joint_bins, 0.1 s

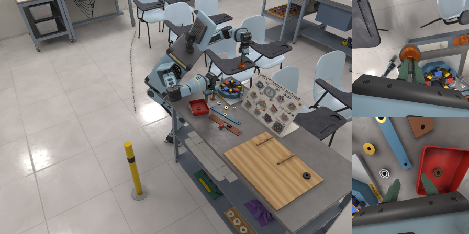R joints 148 62 -99 120 -76 94 91, 449 -290 69, -1 0 -100, -56 -83 1, 56. L joints 151 33 -91 82 109 -104 84, 569 197 186, 0 -1 -100, 54 -84 1, 12. Torso joints 252. Base. Camera 956 -1867 1395, -34 66 -67, 91 42 -4

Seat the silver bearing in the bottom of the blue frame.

124 116 128 118 126 125 130 129 128 128 128 128 128 128 128 0 128 128 128 128
